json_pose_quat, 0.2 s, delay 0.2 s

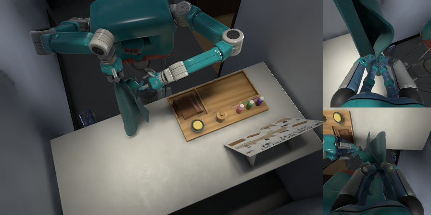R 419 -86 534, 1 1 -100, -53 -85 -1, 3, tips 0 -5 124, 8 0 124, 0 12 125, -9 0 124. L 399 -1 387, -9 -82 -57, -79 -28 54, 0, tips 0 9 124, 7 0 124, 0 -4 127, -7 0 124. Base. Camera 993 62 1355, -44 1 -90, 16 99 -6
{"right": {"position": [0.419, -0.086, 0.534], "rotation": [0.004, -0.961, 0.276, -0.002], "gripper": 0.003, "thumb": [0.000, -0.005, 0.124], "index": [0.008, 0.000, 0.124], "middle": [0.000, 0.012, 0.125], "ring": [-0.009, 0.000, 0.124]}, "left": {"position": [0.399, -0.001, 0.387], "rotation": [0.433, 0.783, -0.413, 0.170], "gripper": 0.000, "thumb": [0.000, 0.009, 0.124], "index": [0.007, 0.000, 0.124], "middle": [0.000, -0.004, 0.127], "ring": [-0.007, 0.000, 0.124]}, "base": [0.000, 0.000, 0.000]}

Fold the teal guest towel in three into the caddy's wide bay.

{"right": {"position": [0.401, -0.085, 0.531], "rotation": [0.007, -0.984, 0.177, -0.004], "gripper": 0.000, "thumb": [0.000, 0.016, 0.111], "index": [-0.017, 0.000, 0.106], "middle": [0.000, -0.018, 0.105], "ring": [0.017, 0.000, 0.105]}, "left": {"position": [0.399, 0.029, 0.420], "rotation": [0.320, 0.778, -0.515, 0.165], "thumb": [0.000, -0.009, 0.112], "index": [-0.018, 0.000, 0.107], "middle": [0.000, 0.027, 0.107], "ring": [0.019, 0.000, 0.105]}}
